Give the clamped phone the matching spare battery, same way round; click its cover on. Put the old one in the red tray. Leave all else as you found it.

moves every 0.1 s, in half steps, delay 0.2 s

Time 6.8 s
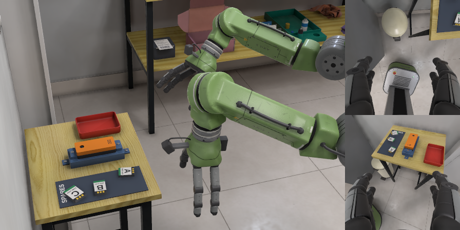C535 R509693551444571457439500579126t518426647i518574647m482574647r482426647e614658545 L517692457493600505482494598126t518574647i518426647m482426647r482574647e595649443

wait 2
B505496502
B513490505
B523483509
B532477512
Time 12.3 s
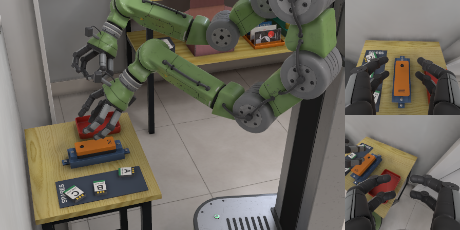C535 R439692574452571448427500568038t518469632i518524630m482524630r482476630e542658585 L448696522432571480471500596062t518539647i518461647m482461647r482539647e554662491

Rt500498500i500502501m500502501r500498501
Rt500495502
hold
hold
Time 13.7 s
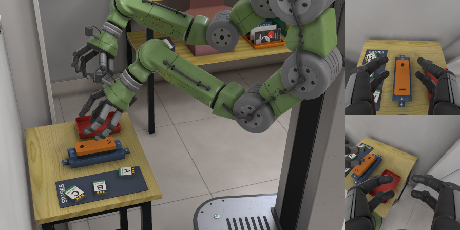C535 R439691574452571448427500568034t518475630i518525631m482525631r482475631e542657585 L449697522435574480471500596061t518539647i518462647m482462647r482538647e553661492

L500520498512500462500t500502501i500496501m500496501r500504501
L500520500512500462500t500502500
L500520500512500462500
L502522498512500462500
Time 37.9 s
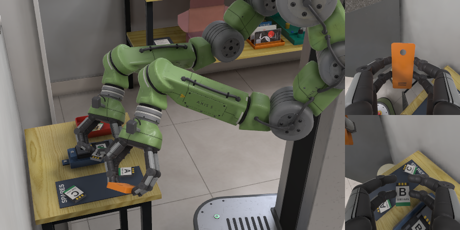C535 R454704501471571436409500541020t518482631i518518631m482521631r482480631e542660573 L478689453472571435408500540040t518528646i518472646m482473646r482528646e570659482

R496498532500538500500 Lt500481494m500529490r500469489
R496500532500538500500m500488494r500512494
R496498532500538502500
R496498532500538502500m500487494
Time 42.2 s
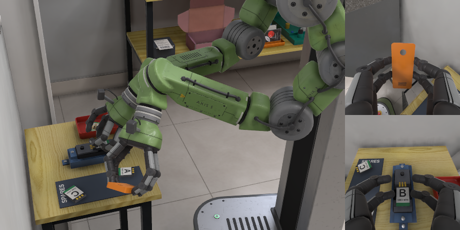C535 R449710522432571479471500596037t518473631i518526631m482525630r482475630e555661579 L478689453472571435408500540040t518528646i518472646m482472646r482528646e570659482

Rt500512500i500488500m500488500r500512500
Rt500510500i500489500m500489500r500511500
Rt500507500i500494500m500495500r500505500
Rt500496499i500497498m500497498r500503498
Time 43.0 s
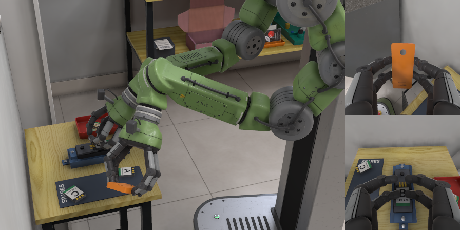C535 R449710522432571479471500596005t518486629i518507628m482507627r482492627e555661579 L478689453472571435408500540040t518528646i518472646m482472646r482528646e570659482

R500500500t500501501i500500502m500500502r500500502
R500506500t500502503i500499504m500498503r500501503
R502514502t500502503r500502503
R502520502t500504501
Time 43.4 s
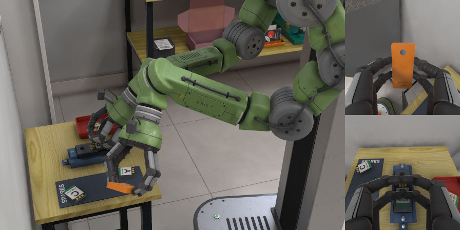C535 R449710522432571479471500596000t518491629i518505628m482506629r482493629e555661579 L478689453472571435408500540040t518528646i518472646m482472646r482528646e570659482

R502526502t500501500m500499500r500501500
R504534502t500502498i500496497m500496498r500504498
R504540504t500502498i500495497
R504540504m500495500r500503500
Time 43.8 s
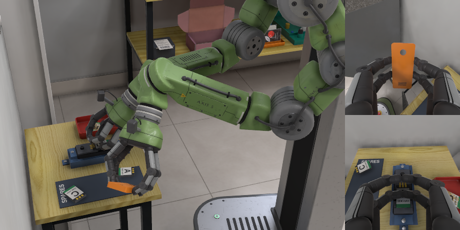C535 R449711522432570479471500596000t518492631i518506631m482506629r482494629e555662578 L478689454472571435408500540040t518528646i518472646m482472646r482528646e570659482

R506540506m500495500
Rr500502501
Rm500496501
R506536506i500497499 L496502502
R506518504t500496499i500504499m500502502r500496502 L490504516504506496500
R504492506t500487501i500515500m500514503r500485503 L482506534508514490500
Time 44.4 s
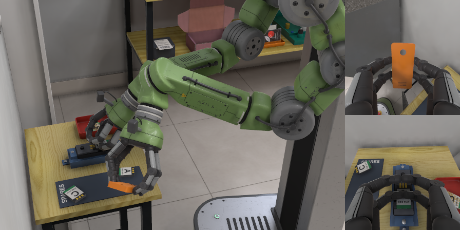C535 R449712522432570479471500596000t518492631i518505630m482507628r482494628e554662578 L478689454472571435408500540040t518528646i518472646m482472646r482528646e570659482

R496460514500502500500t500481500i500522500m500521502r500478502 L474508552512522486500
R484428524500504502500t500484500i500520500m500521501r500479501 L473510566516526482500
R472436548500506502500i500512500m500512500r500488500 L475510574518528480500
R463458572500508502500m500504500r500496500 L473510574520530480500
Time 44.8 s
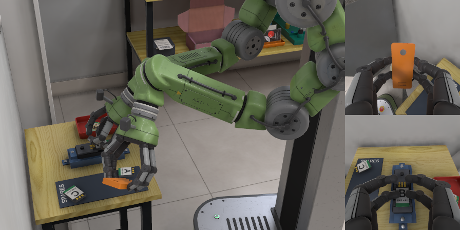C535 R448706524432571480471500596027t518477631i518520631m482521631r482479631e555660578 L474691462471577443413504550040t518528646i518472646m482472646r482528646e565659483

R457474586500508500500 L471512572520530482500
R457480586500508500500 L471512572518528482500
R457482586500510500500t500501500 L471512572518528480500
R457484586502510500500 L471512572520530480500
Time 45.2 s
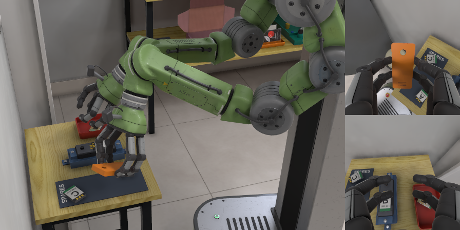C535 R440698539432571483476500597041t518471631i518528630m482528630r482472631e553659579 L468694478473587460427508568040t518528646i518472646m482472646r482528646e556657485

R457482586502510502500 L471512572520530482500
R457480586500510502500 L471512572518528482500
R461482580500508500500 L471512572518528482500
R465484572500508500500 L471512572520530482500
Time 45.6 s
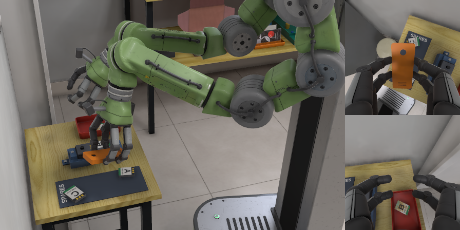C535 R430695557430571488483500599040t518472631i518528630m482528630r482472630e549658579 L461697494479595477444508583040t518528646i518472646m482472646r482528646e545654489

R474488554 L471512570520528482500
R482492536502504500500 L473514568518526482500
R492494518 L475522564514520488500
L480530556508512494500
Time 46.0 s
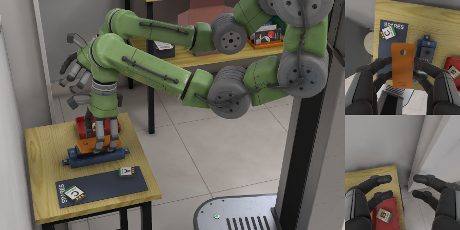C535 R423692571430571491487500599040t518472631i518528630m482528630r482472630e543657580 L455700510490599493463503593040t518528646i518472646m482472646r482528646e532650493

L486530544504504498500
L492526532
L496516516502500502500
hold
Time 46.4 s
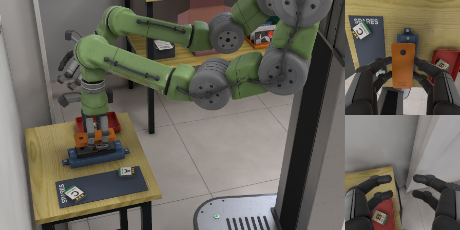C535 R422691573430571492488500599040t518472631i518528630m482528630r482472630e543657580 L451706521496600498471501596040t518528646i518472646m482472646r482528646e526649497

hold
hold
hold
hold
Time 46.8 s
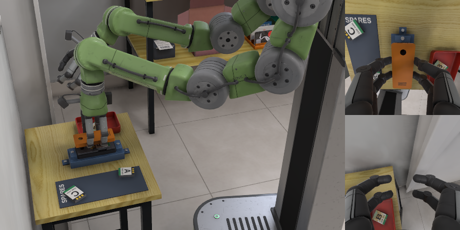C535 R422691573430571492488500599040t518472631i518528630m482528630r482472630e543657580 L450707523495600499471500596040t518528646i518472646m482472646r482528646e526649497

R502498498 L502500498
hold
L502498498
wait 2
L504512498t500477492i500534486m500534486r500464484
L504524498t500470488i500543478m500544478r500455477
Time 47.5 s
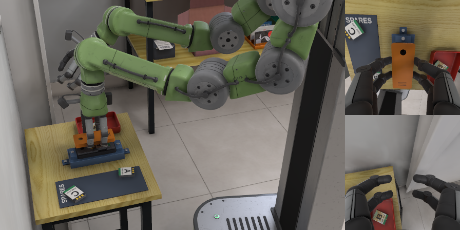C535 R422691572430571492488500599040t518472631i518528630m482528630r482472630e543657580 L450707523495600499471500596040t518528646i518472646m482472646r482528646e526649497

L504524498t500469487i500545477m500545477r500454475
L502518498t500469487
L502516498
L502514500
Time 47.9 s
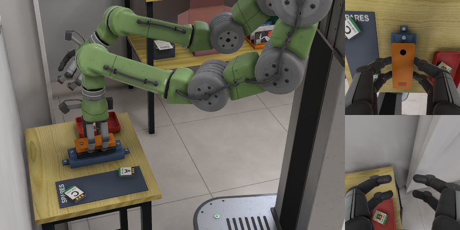C535 R422691572430571492488500599040t518472631i518528630m482528630r482472630e543657580 L451712522495600498471500596039t518528646i518473646m482473646r482528646e527651497

L502510500m500545476
hold
hold
L502510498
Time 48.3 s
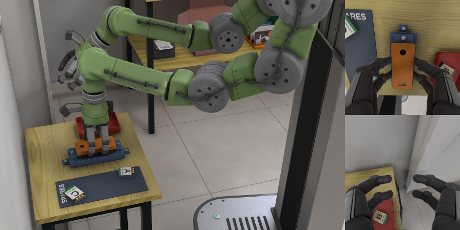C535 R423691572430571492488500599040t518472631i518528630m482528630r482472630e543657580 L451714523494600499471500596039t518528646i518473646m482473646r482528645e527651497

L502518498
L504526498
L504534498t500469486r500455477
L504538496
L504544496
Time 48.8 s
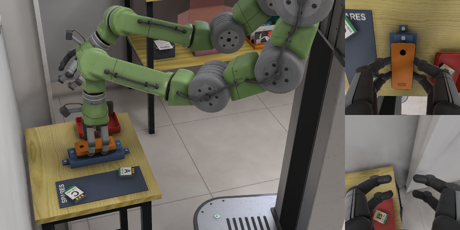C535 R423691572430571492488500599040t518472631i518528630m482528630r482472630e543657580 L451715523494600499471499596039t518527645i518472646m482473645r482527645e526651497

R496502500500500500500
R494504500
hold
hold
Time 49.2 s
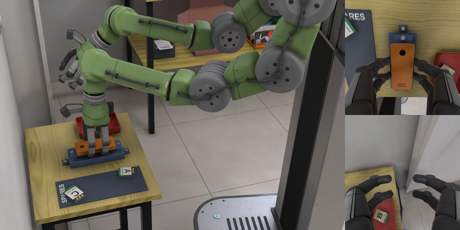C535 R423691572430570492488500599040t518472631i518528630m482528630r482472630e543657580 L451715523493600499471499596038t518527645i518472645m482472645r482527645e526651497

hold
L504528494t500472489i500543480m500543481r500459481
L504514494t500473489i500541481m500541482r500461482
L504502496t500474490i500540482m500540483r500462483
L504494496t500475491i500539483m500539484r500463484
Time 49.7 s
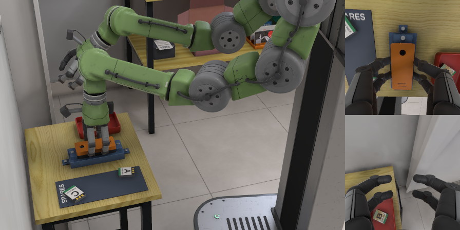C535 R423691573430571492488500599040t518472631i518528630m482528630r482472630e543657580 L451715523494600498471500596039t518527645i518472645m482472645r482527645e526651497

R502496498 L504492496i500538484m500538484
Lt500475491i500537484m500537484r500463484
Lt500476491i500535485m500535485r500464485
L502494498t500476492i500534486m500534486r500465486
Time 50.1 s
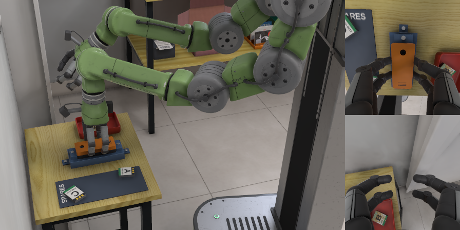C535 R422691573430571492488500599040t518472631i518528630m482528630r482472630e543657580 L451714523495600499471500596039t518528646i518473646m482473645r482528646e527651497

Lt500477492m500533487
Li500533487r500466486
Lt500482495i500525492m500525492r500473491
L502496498t500494499i500509498m500509498r500490498
L502498498t500501500i500499500m500499500r500501500
Lt500501500i500499500m500499500
L502500498t500501500i500498500m500498500r500501500
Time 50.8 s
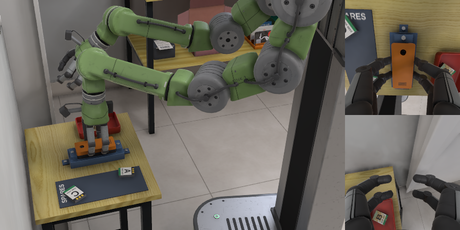C535 R422691572430571492488500599040t518472631i518528630m482528630r482472630e543657580 L451714522495600499471500596042t518530646i518472646m482472646r482530646e527651497

Lt500501500i500498500m500498500r500501500
Lt500505500i500494500m500494500r500505500
Lt500510500i500491500m500491500r500510500
L502496498i500492500m500492500
L502476500500500502500t500504500r500505500
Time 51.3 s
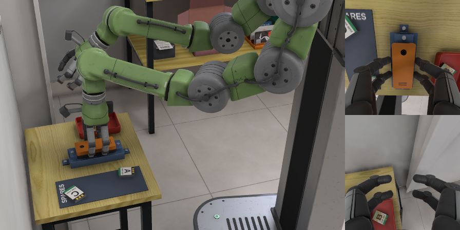C535 R422691572430571492488500599040t518472631i518528630m482528630r482472630e543657580 L451714522495600499471500596054t518536646i518466646m482466646r482535646e527651497

L502458500498500506500i500497500
L502460500494500518500
L502470500490500528500m500499500
L502478498488500534500
